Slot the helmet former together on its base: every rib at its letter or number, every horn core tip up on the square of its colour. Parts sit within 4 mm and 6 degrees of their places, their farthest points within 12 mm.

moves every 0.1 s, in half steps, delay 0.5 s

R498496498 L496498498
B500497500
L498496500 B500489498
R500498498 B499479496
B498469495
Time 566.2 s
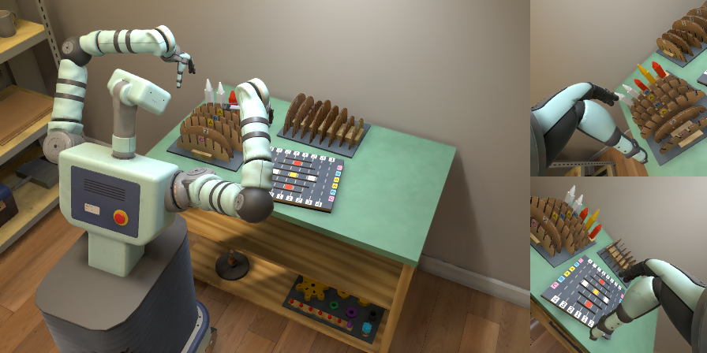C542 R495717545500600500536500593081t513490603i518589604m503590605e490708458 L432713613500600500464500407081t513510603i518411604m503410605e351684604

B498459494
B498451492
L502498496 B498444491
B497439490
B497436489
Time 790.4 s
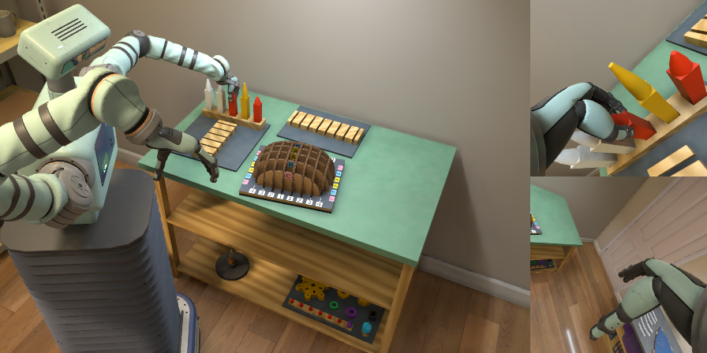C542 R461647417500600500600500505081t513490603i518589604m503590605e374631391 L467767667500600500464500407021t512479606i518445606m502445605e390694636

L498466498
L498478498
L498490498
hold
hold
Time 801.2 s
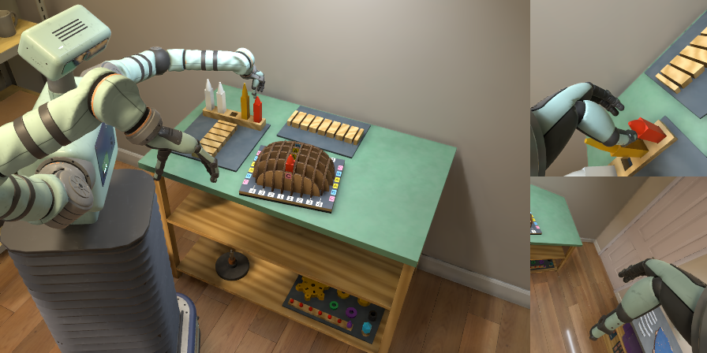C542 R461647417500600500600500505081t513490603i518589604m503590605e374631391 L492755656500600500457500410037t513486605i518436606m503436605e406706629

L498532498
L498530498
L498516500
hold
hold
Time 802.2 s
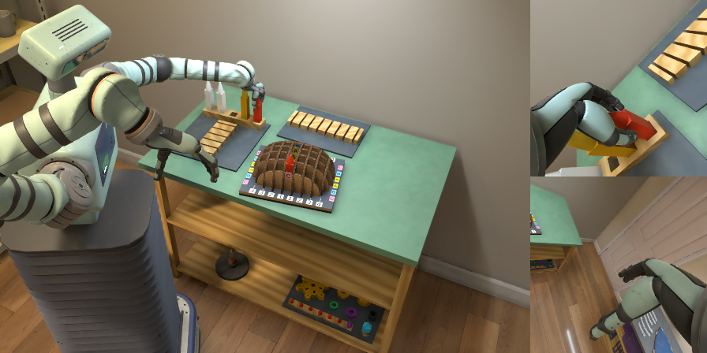C542 R461647417500600500600500505081t513490603i518589604m503590605e374631391 L492767656500600500457500410037t513486605i518436606m503436605e407712627

Lt500496499i499509498m500505499
Lt499494499i499510498m500507498
Li500510498m500508498
Lt499492498i500510497
Lt500490498i500510497m501506498
Lt500488498m501504498
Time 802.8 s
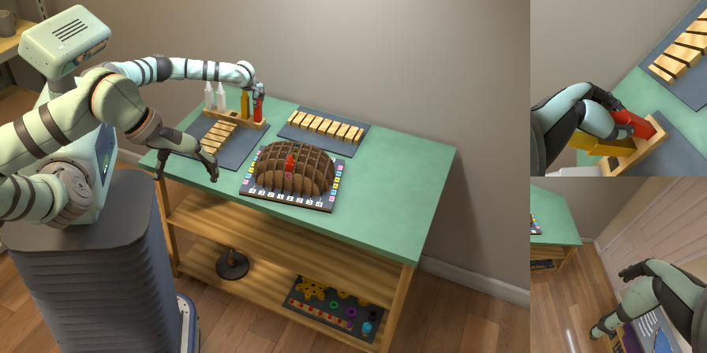C542 R461647417500600500600500505081t513490603i518589604m503590605e374631391 L492767656500600500457500410023t513477605i518442606m503442606e407712627

hold
hold
L498482498
L498468498
L498458500
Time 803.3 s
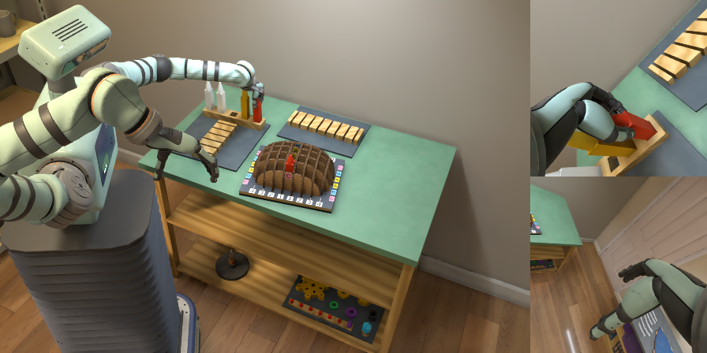C542 R461647417500600500600500505081t513490603i518589604m503590605e374631391 L492767656500600500457500410021t511481606i518447605m504446605e407712627

L498452500
L498456498
L498466500
L498480500
hold
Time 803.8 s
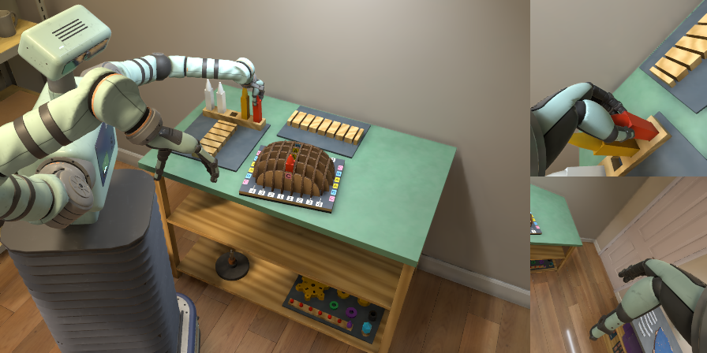C542 R461647417500600500600500505081t513490603i518589604m503590605e374631391 L492762656500600500457500410021t511480606i518447605m504446605e407710628

L498496498
hold
L500494496
L507482484500508502500
L516470469500518502500
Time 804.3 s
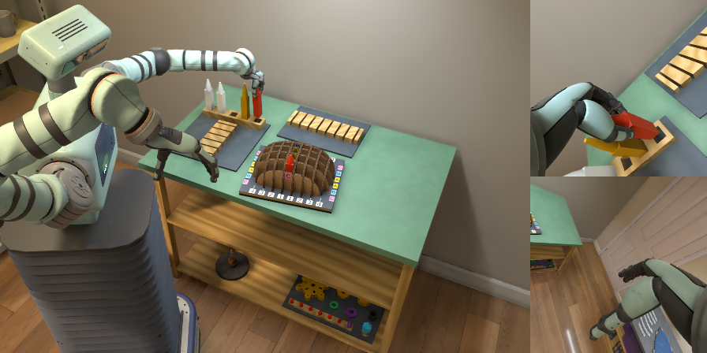C542 R461647417500600500600500505081t513490603i518589604m503590605e374631391 L492755656500600500457500410021t510481606i518447605m504446605e406707629

L525466457500528500500
L529468448498534500500
L532472442498536500500
L532474442498536502500
L532476442498536502500
L534476442498536500500
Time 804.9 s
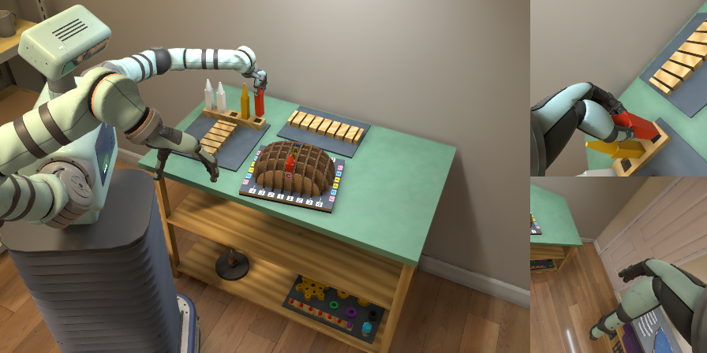C542 R461647417500600500600500505081t513490603i518589604m503590605e374631391 L495751651499600500449500414021t510481606i518447605m504446605e407706629

L532476442498536500500
L531476444498536502500
L531476444498536502500
L532476442498536502500
L532476442500536500500
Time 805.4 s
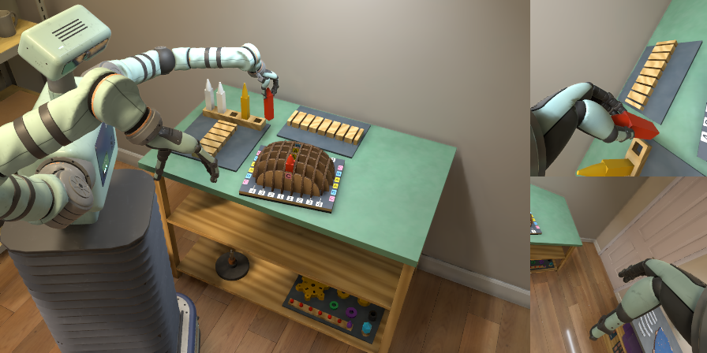C542 R461647417500600500600500505081t513490603i518589604m503590605e374631391 L504745636498600499423498436021t510481606i518447605m504446605e411705628

L531476444500536500500
L531476444498536502500
L534476442498536502500
L534476442500536502500
L531478444500536502500
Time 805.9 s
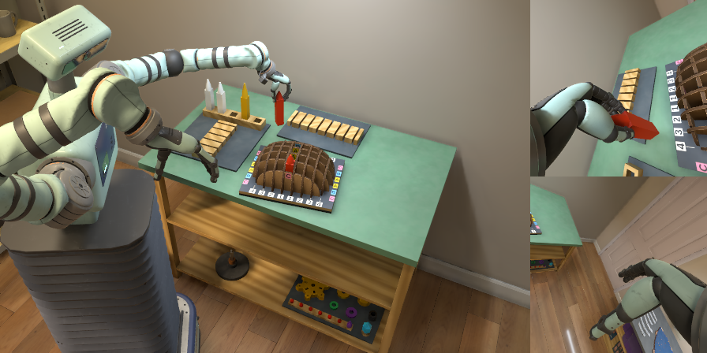C542 R461647417500600500600500505081t513490603i518589604m503590605e374631391 L513739620496600499406495466021t510481606i518447605m504446605e419705624

L529482446500534500500
L527486450500530500500
L520494459500524500500
L514504471500518500500
L505514486500510500500
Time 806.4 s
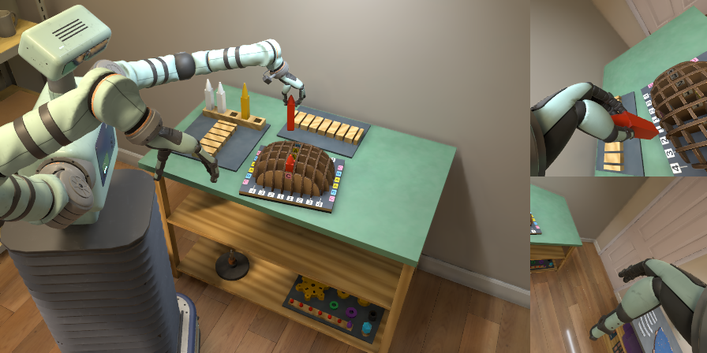C542 R461647417500600500600500505081t513490603i518589604m503590605e374631391 L523733603493600500400493504021t510481606i518447605m504446605e432704615

L500518498
L498510500
hold
hold
L498502502500500502500
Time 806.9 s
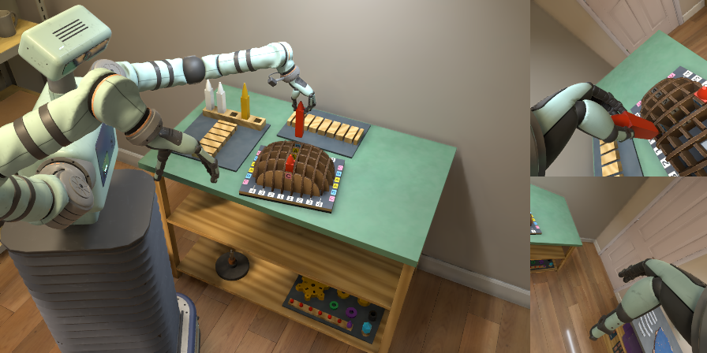C542 R461647417500600500600500505081t513490603i518589604m503590605e374631391 L529733593493600502403493524021t510481606i518447605m504446605e439703608

L498510502502500502500
L498520502
L496528502
L496532500
L498530500
L498518500
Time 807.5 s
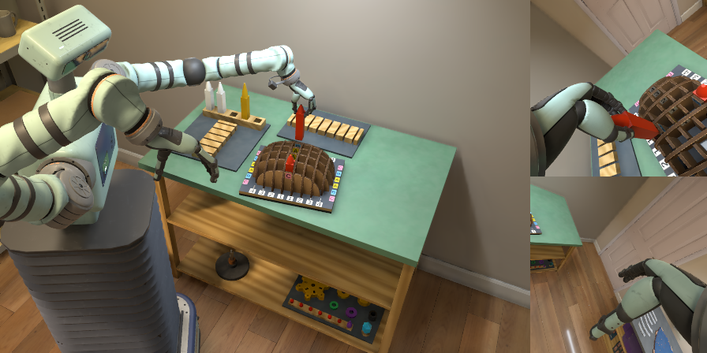C542 R461647417500600500600500505081t513490603i518589604m503590605e374631391 L529736594492600502403492524021t510481606i518447605m504446605e439705607

hold
hold
hold
L498530500
L498564500
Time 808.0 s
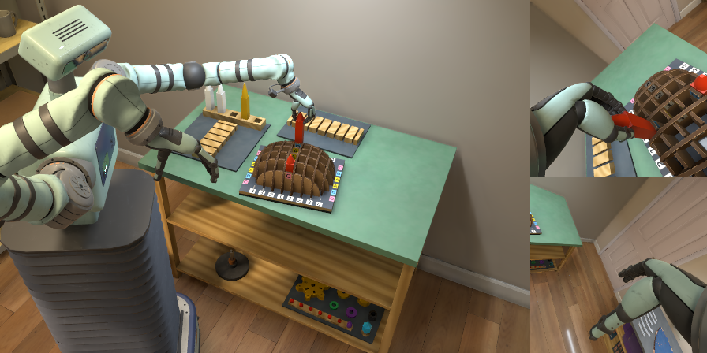C542 R461647417500600500600500505081t513490603i518589604m503590605e374631391 L529745594492600503403491524021t510481606i518447605m504446605e438709607

L498576500
L498572500
L496550500
L496522500
hold
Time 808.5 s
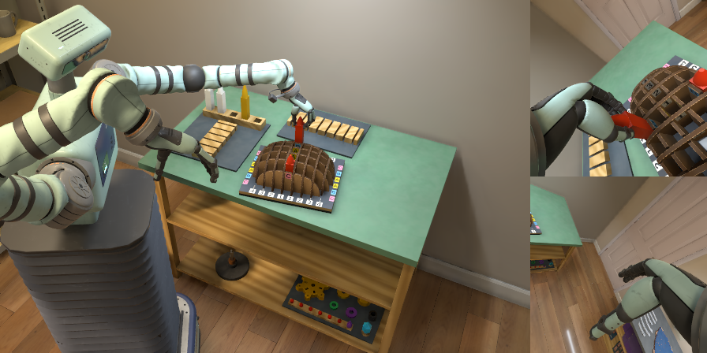C542 R461647417500600500600500505081t513490603i518589604m503590605e374631391 L529752594492600503403491524021t510481606i518447605m504446605e438712606

L496504500t504490498i500498501m499497501
Lt506488497i499497501m498495502
Lt507487497i499496501m497494502
Lt504490498i500498501m499497501
L496500500t500498500i500501500m501501499
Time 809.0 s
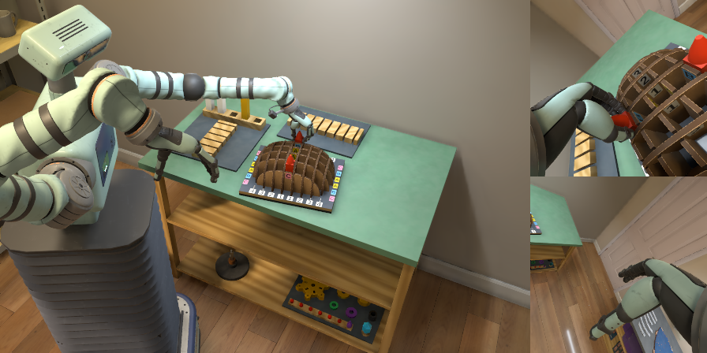C542 R461647417500600500600500505081t513490603i518589604m503590605e374631391 L529763594492600503403492524021t510481606i518448605m504446605e437716603

L494496500t498502501m502503499
Lt498504500i501502499m501502499
Lt499504500i501501499m501499499
Li501499500m500498500
Lt500505499i500495500m500494500
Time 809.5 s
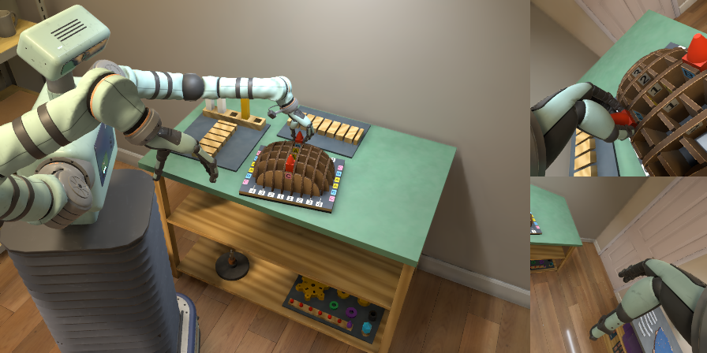C542 R461647417500600500600500505081t513490603i518589604m503590605e374631391 L528763594493600503403492524023t513478605i517444606m502441606e437716603

Lt501505499i500490500m500493500
Lt501503499i500490500m500495500
Lt501500500i500492500m500498500
L498486500i500499500
L498464500i500502500
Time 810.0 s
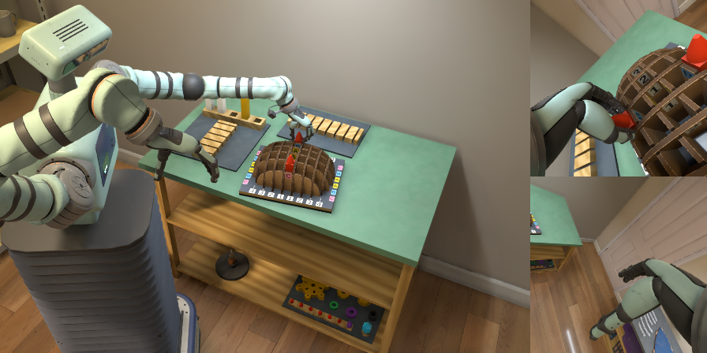C542 R461647417500600500600500505081t513490603i518589604m503590605e374631391 L528763594492600503403492524028t511483606i518444605m504441605e436716604

L496448500t500499500
L494440502500498500500
L487440511500494500500
L470448528500486500500
L451460547498478500500
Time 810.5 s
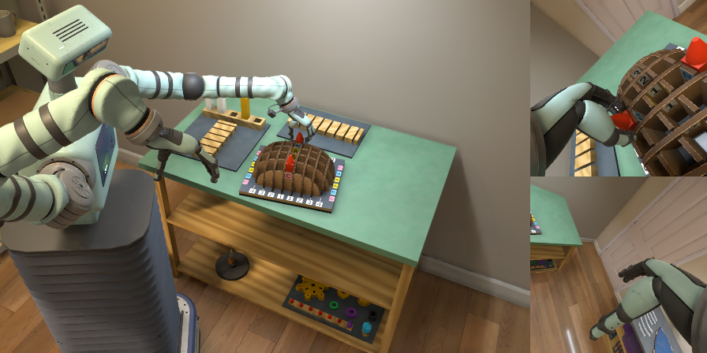C542 R461647417500600500600500505081t513490603i518589604m503590605e374631391 L528760594492600503403492524038t512486605i518435605m504436605e437715605

L434474562498472498500
L426486570500468498500
L423492574500466498500
L425494574498466498500
L426496572500466500500
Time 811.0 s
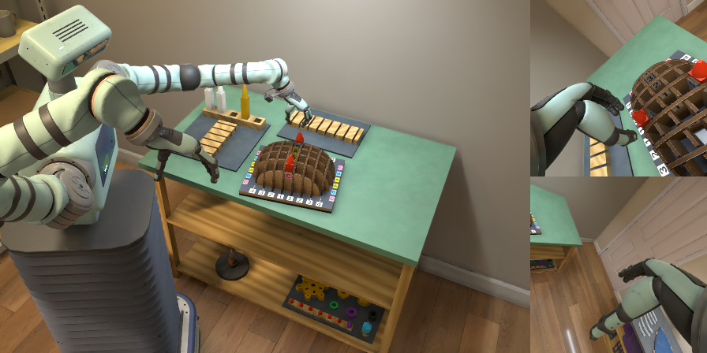C542 R461647416500600500600500505081t513490603i518589604m503590605e374631391 L524747598492600502402492516037t512485605i518436605m504436605e434711610

L426496572500466500500
L426496572500466498500
L424496572500466498500
L424496572500466500500
L423494574502466500500
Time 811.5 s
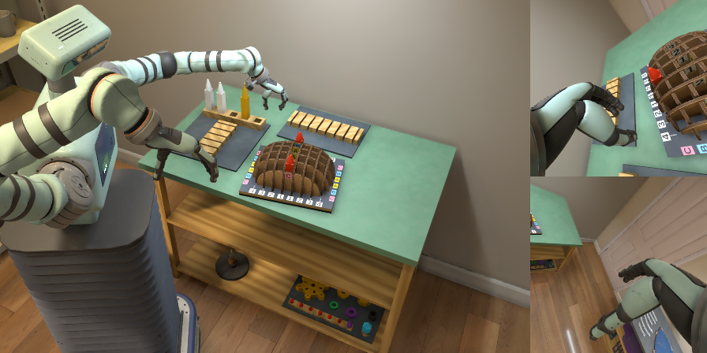C542 R461647417500600500600500505081t513490603i518589604m503590605e374631391 L502745620494600499402494482037t512485605i518436605m504436605e409707628

L423494574502466500500
L426496572502466500500
L426496570502464498500
L424494570502464498500
L424494570502466500500
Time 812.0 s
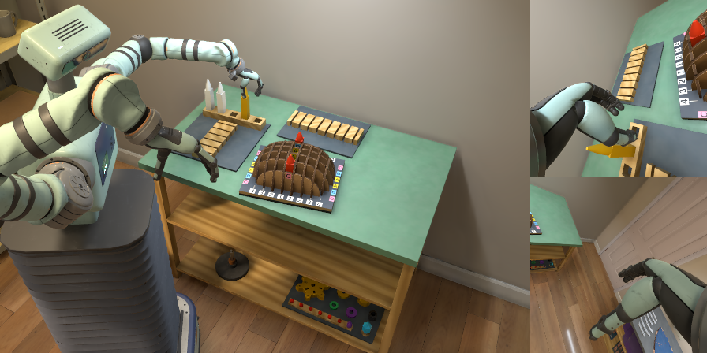C542 R461647417500600500600500505081t513490603i518589604m503590605e374631391 L484744638497600498411496454037t512485605i518436605m504436605e392698635

L424496572502466500500
L423500574502466500500
L426506570502468500500
L434512558502470500500
L451518545502478502500
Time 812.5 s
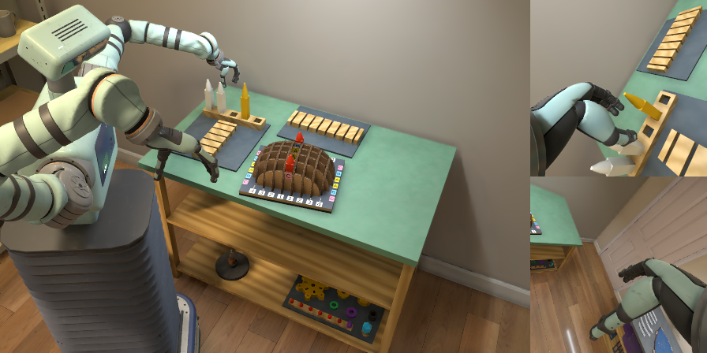C542 R461647417500600500600500505081t513490603i518589604m503590605e374631391 L464744658499600498431498428037t512485605i518436605m504436605e377682636

L470522526502486502500
L485520511
L494508504502498500500
hold
L498496498
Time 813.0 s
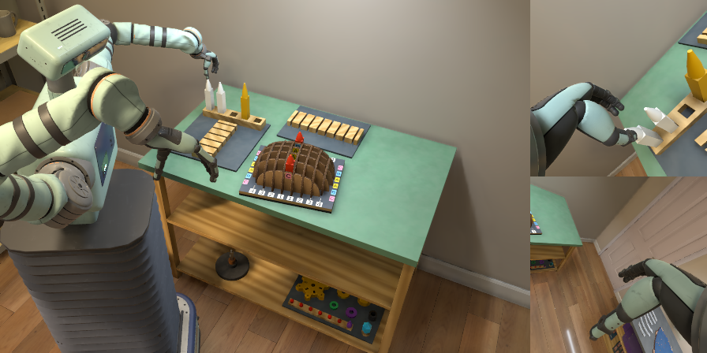C542 R461647417500600500600500505081t513490603i518589604m503590605e374631391 L445746677500600499456499410037t512485605i518436605m504436605e364685635

hold
hold
L500518498
L502540496
L500546496
L500546498
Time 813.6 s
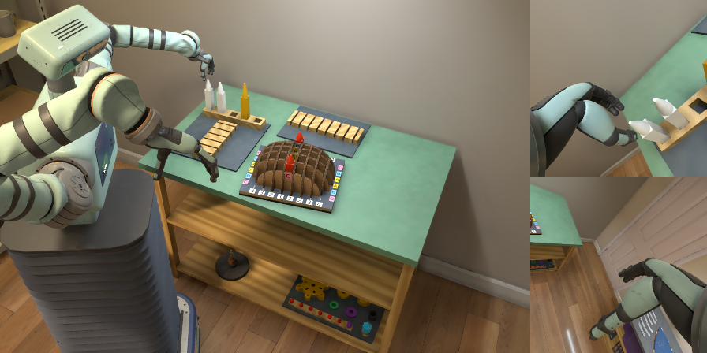C542 R461647417500600500600500505081t513490603i518589604m503590605e374631391 L443749679500600500458500409037t512485605i518436605m504436605e364687635

L500544498
L498540498
L498522498
L498504498
hold
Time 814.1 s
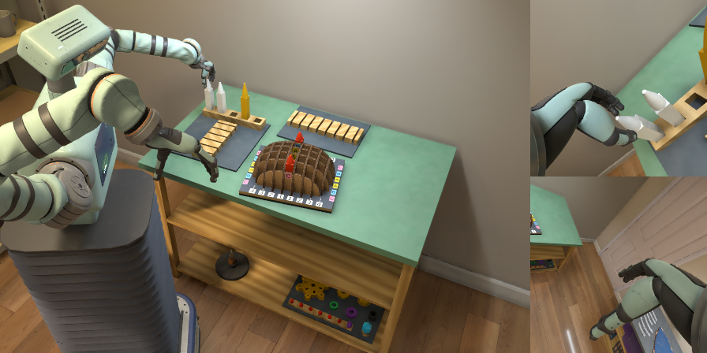C542 R461647417500600500600500505081t513490603i518589604m503590605e374631391 L443758678500600500459500409037t512485605i518436605m504436605e365690635

hold
Lt500491500i500506500m500506500
Lt500489499i501505500
Li500505500m500506500
Li500506500m500504500
Lt500496500m500505500
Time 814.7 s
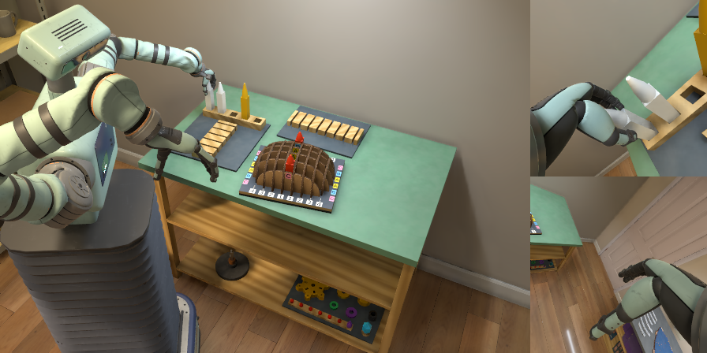C542 R461647417500600500600500505081t513490603i518589604m503590605e374631391 L443765678500600500458500409037t512485605i518436605m504436605e366696635

Lt501493499i500505500m500507499
Lt501489498i500506499m500507498
Lt501487497i500506499m500508497
Lt501486497m500508497
Lt501485497
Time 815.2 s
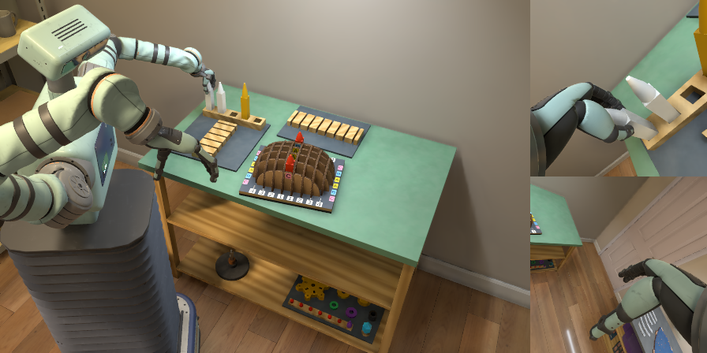C542 R461647417500600500600500505081t513490603i518589604m503590605e374631391 L443765678500600500458500409023t512477605i518442606m504442606e366696635

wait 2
L500484500
L500468500
L500456498
L498454498
L498456498
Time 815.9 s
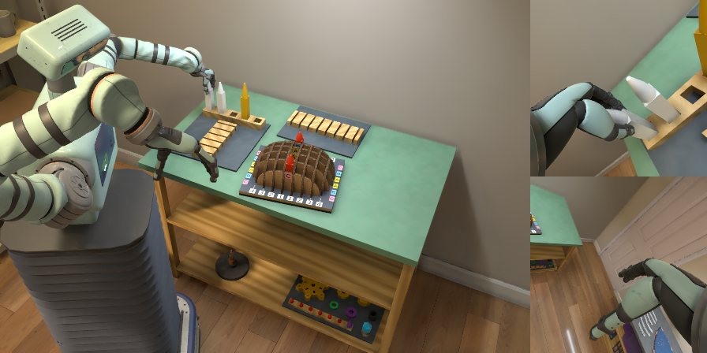C542 R461647417500600500600500505081t513490603i518589604m503590605e374631391 L443765678500600500458500409021t513477606i518443606m503444606e366696635

L498464498
hold
L500492500
L498496500
hold
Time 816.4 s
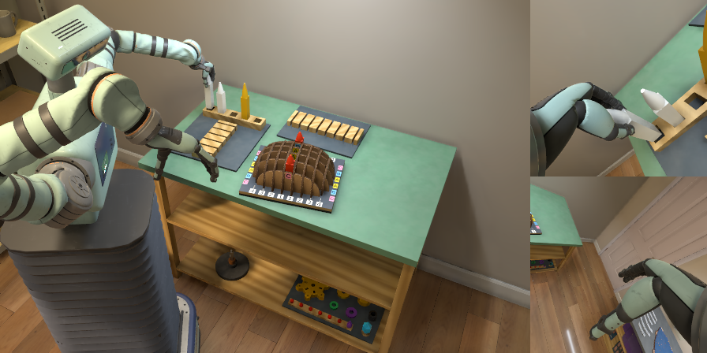C542 R461647417500600500600500505081t513490603i518589604m503590605e374631391 L443757678500600500458500409021t513477606i518443606m503444606e365691635

L498496498
Le494530498
Le488566493
Le491576489
Le495576486
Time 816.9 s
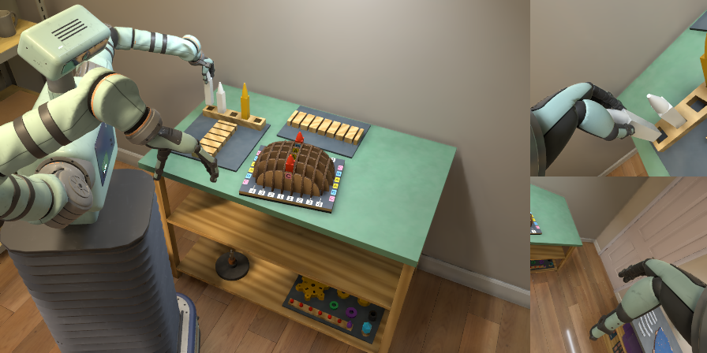C542 R461647417500600500600500505081t513490603i518589604m503590605e374631391 L443753678500600500458500409021t513477606i518443606m503444606e365688635

Le499556488
hold
hold
L500464498
L500430498
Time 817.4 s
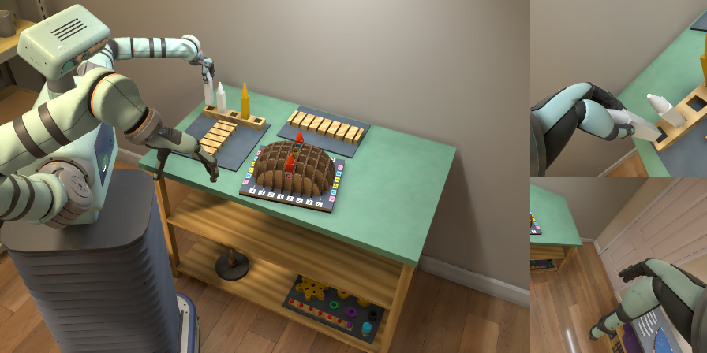C542 R461647417500600500600500505081t513490603i518589604m503590605e374631391 L443753678500600500458500409021t513477606i518443606m503444606e363699634

L498408496
L498394496
L507388488500504500500
L516396475500510500500
L529418456500518500500
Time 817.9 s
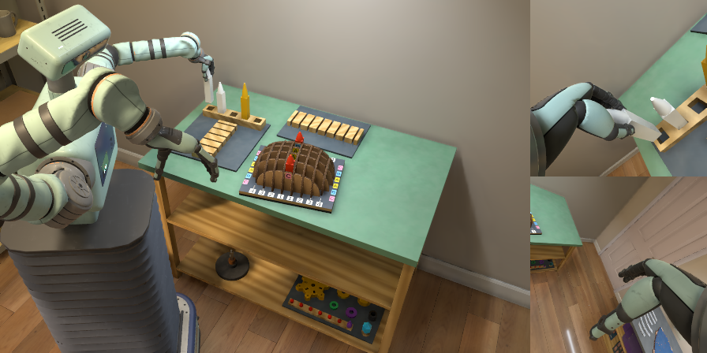C542 R461647417500600500600500505081t513490603i518589604m503590605e374631391 L443749678500600500458500409021t513477606i518443606m503444606e362705633

L540442438500528500500
L549468425500534500500
L553490419500536500500
L555502417500538500500
L555506417498538500500
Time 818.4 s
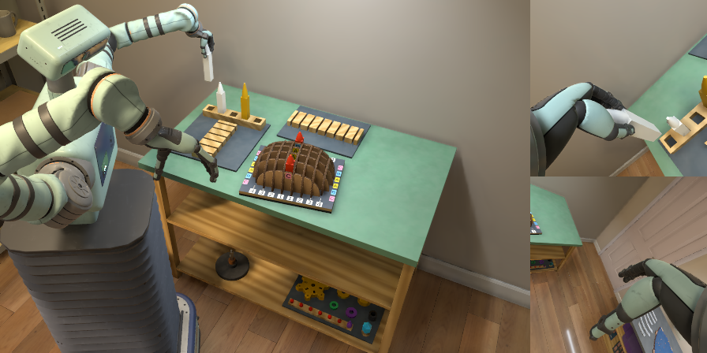C542 R461647417500600500600500505081t513490603i518589604m503590605e374631391 L445722675500600500454500411021t513477606i518443606m503444606e363692635

L555508415498538500500
L555508415498538498500
L557508415498538498500
L557510415498538498500e546464499
L555508417498538498500e548466497
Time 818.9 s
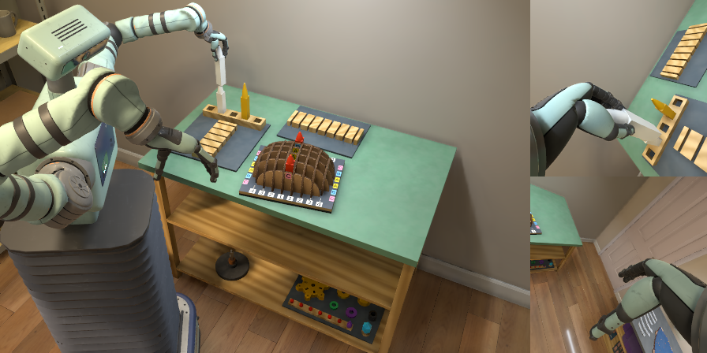C542 R461647417500600500600500505081t513490603i518589604m503590605e374631391 L459717654500600501427500431021t513477606i518443606m503444606e368687636

L553508419498538500500e556492497
L555508419498538500500e560544502
L557508417498538498500
L557508415498540498500
L555508413498540500500
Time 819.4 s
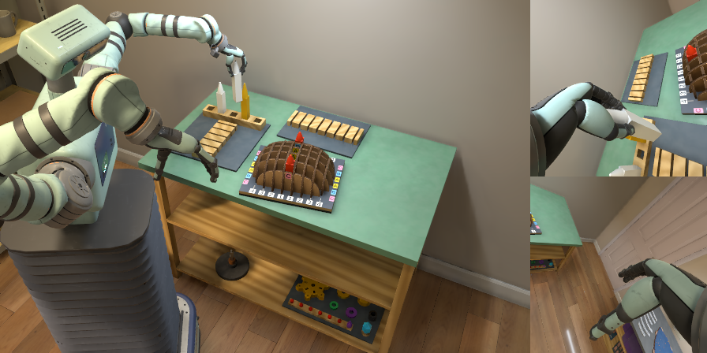C542 R461647417500600500600500505081t513490603i518589604m503590605e374631391 L477721629500600500407500464021t513477606i518443606m503444606e382676636

L555506413498538500500
L555506415498536498500
L551510421498536498500
L546512427500534498500
L538516440500526498500
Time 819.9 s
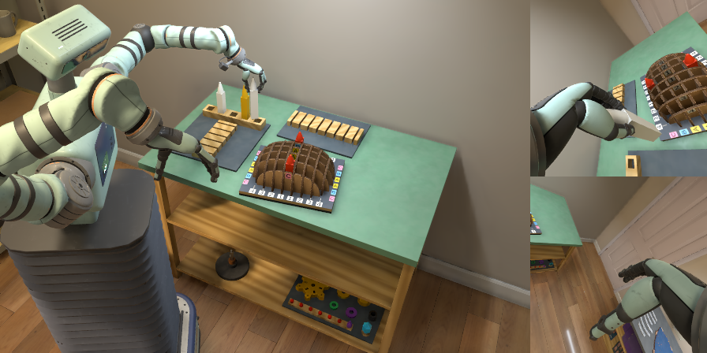C542 R461647417500600500600500505081t513490603i518589604m503590605e374631391 L492724606499600499400499500021t513477606i518443606m503444606e401692634

L524520459500518500500
L511522481498510500500
L502522494
L498512500500500498500
L496502502
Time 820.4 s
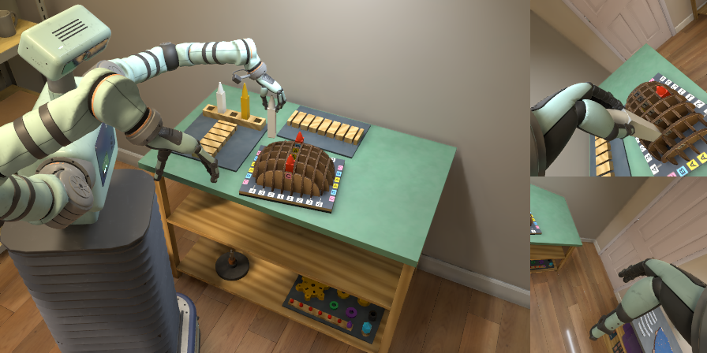C542 R461647417500600500600500505081t513490603i518589604m503590605e374631391 L505727587499600499404499529021t513477606i518443606m503444606e417701626

hold
hold
L498502500
L496508502
L496514502
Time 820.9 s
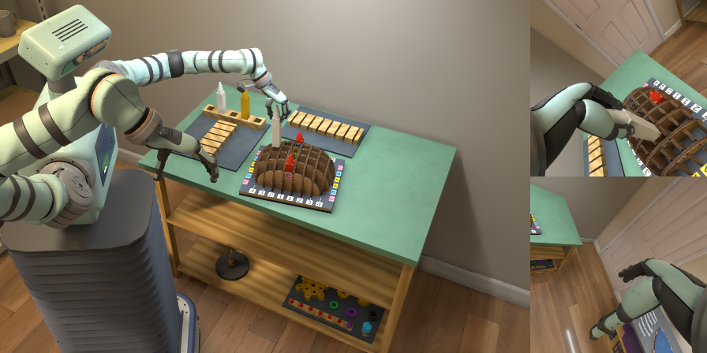C542 R461647417500600500600500505081t513490603i518589604m503590605e374631391 L508733583499600499406499535021t513477606i518443606m503444606e422705622

L498518500
L498520500
L498518500
L498510500
hold
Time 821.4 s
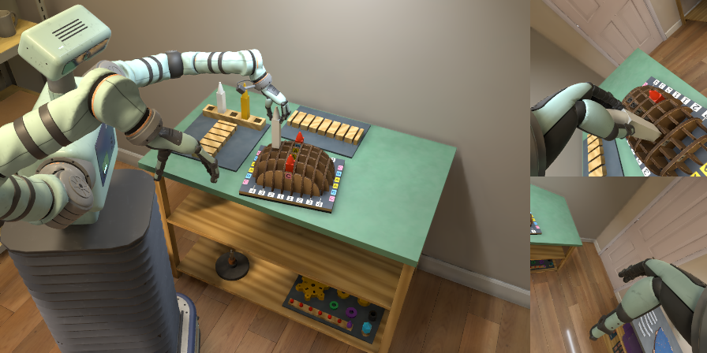C542 R461647417500600500600500505081t513490603i518589604m503590605e374631391 L507735583499600499406499535021t513477606i518443606m503444606e421706622

hold
hold
L498524500
L498552500
L498560500e491540487
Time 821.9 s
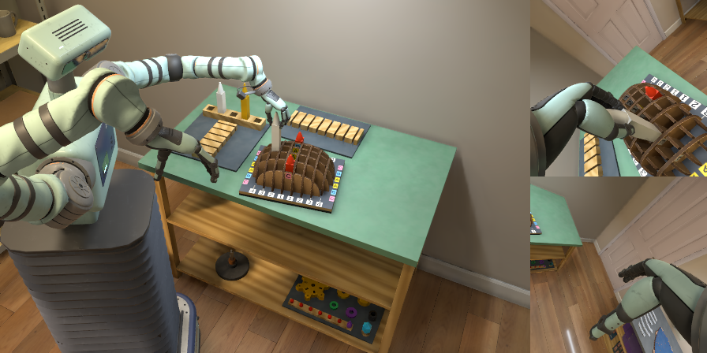C542 R461647417500600500600500505081t513490603i518589604m503590605e374631391 L507739583499600499406499535021t513477606i518443606m503444606e420709622

L498560500
L498560500
L498558500
L498540498
L498520498
hold
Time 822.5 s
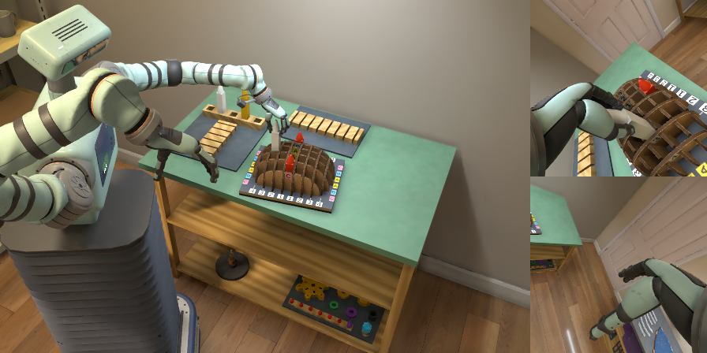C542 R461647417500600500600500505081t513490603i518589604m503590605e374631391 L507751583499600499406499535021t513477606i518443606m503444606e419716620

Lt499497499m501500500
Lt499496498i500505499m501501499
Lt498497497
Lt498497498i500503499
L498498500t500499500i500501500m500501500
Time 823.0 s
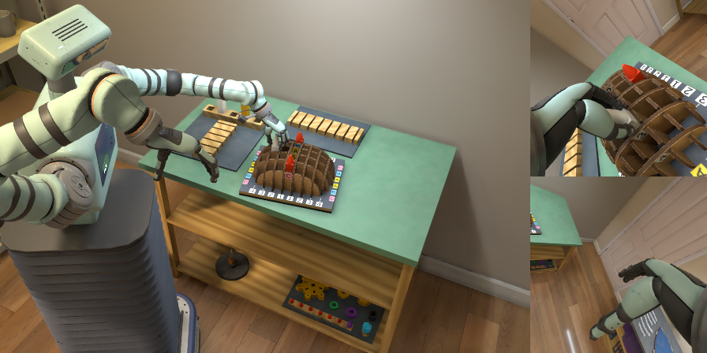C542 R461647417500600500600500505081t513490603i518589604m503590605e374631391 L507762583499600499406500535021t513477606i518443606m503444606e418721618

L498496500t501500501i500499500m500500501
Lt501500501i500498500m500499500
Lt501501501i500497500m500498500
L498496500t501502500i500497500m500497500
Lt500506500i500494500m500493500
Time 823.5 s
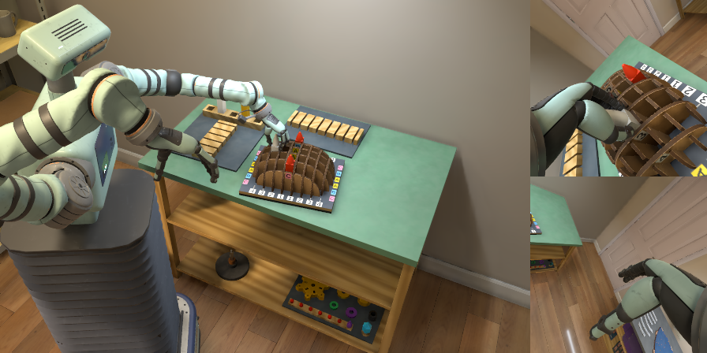C542 R461647417500600500600500505081t513490603i518589604m503590605e374631391 L507762583499600499406500535023t512479604i518444606m504444605e418721618

Lt500507499i500493500m500492500
Lt500504499i500496499m500495499
L498484500m500499499
L498460500m500501500
L498442500
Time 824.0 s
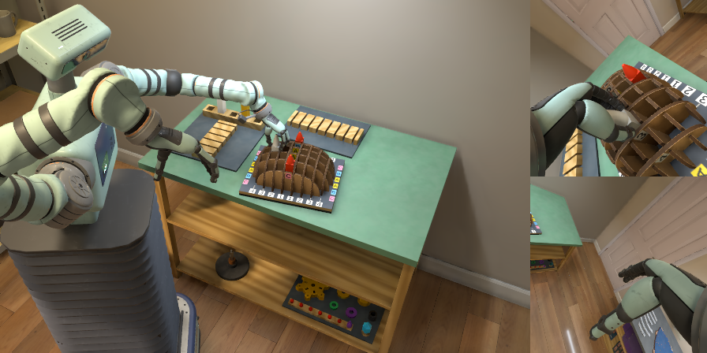C542 R461647417500600500600500505081t513490603i518589604m503590605e374631391 L507762583499600499406499535030t513482606i518440606m504440606e418720618

L498436500t500499500
L496436506500496500500
L489440513500492500500
L478452531500486500500
L465466556500474500500
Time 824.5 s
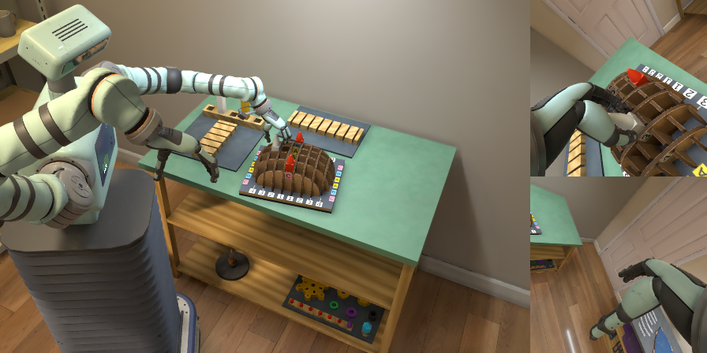C542 R461647417500600500600500505081t513490603i518589604m503590605e374631391 L507755583499600499406500535037t513486605i518436605m504436605e418717619

L456480573500466500500
L451492579500464500500
L451498579500464500500e438478528
L453500577500462500500
L453502577500462500500
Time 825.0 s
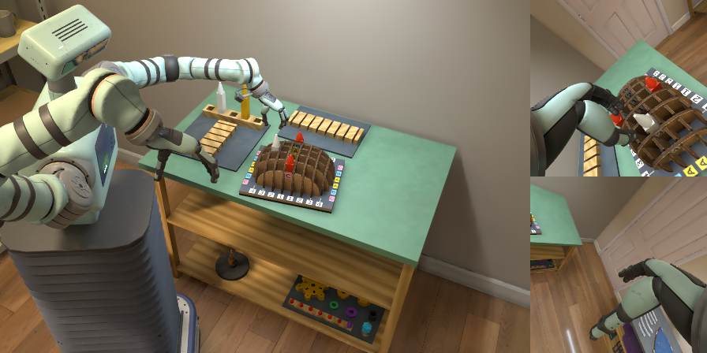C542 R461647417500600500600500505081t513490603i518589604m503590605e374631391 L503741590500600499403500523036t513485605i518436605m504436605e414708626

L451502577502462500500
L451502577502462502500
L451502577502464502500
L451502577500464500500
L451502577500462500500e458466505
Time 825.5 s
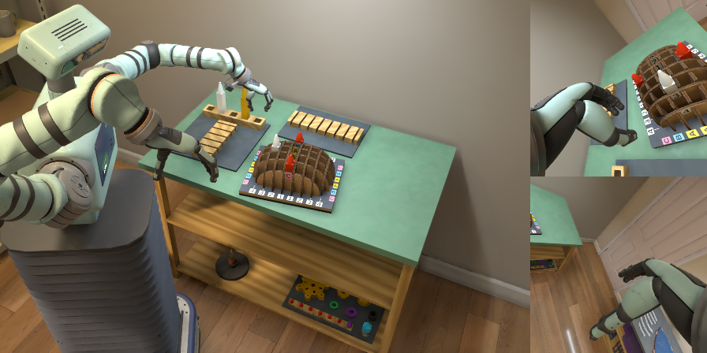C542 R461647417500600500600500505081t513490603i518589604m503590605e374631391 L492741610500600499400500492036t513485605i518436605m504436605e400702632

L451502577502462500500e466474502
L453502577502462500500e470470502
L451500579502462502500e474468498
L449504577502462502500e476480499
L451502577502464500500
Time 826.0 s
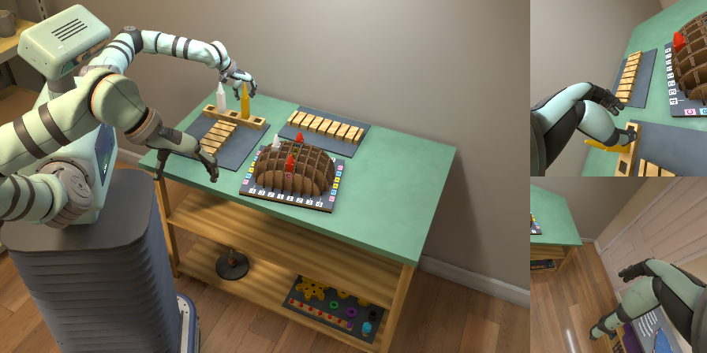C542 R461647417500600500600500505081t513490603i518589604m503590605e374631391 L478742634501600499411500454036t513485605i518436605m504436605e384690636

L453504577502464500500
L456506573502464500500
L458510566500468500500
L467514552500474502500
L478518533502482502500
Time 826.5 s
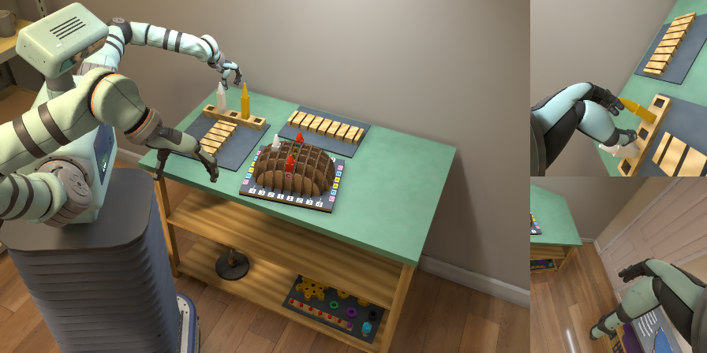C542 R461647417500600500600500505081t513490603i518589604m503590605e374631391 L466744653500600499430500428036t513485605i518436605m504436605e377684637

L487516517502492500500
hold
hold
hold
hold
